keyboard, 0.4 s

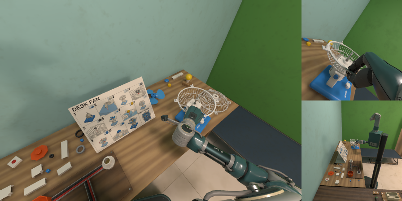R 218 561 385, 26 85 46, 51 -53 68, 0, tips 15 41 123, 24 50 125, 6 53 124, -10 43 56, -22 42 51. Base. Camera 726, 0 75 66, 100 0 0

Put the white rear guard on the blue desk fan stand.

> d2 q1
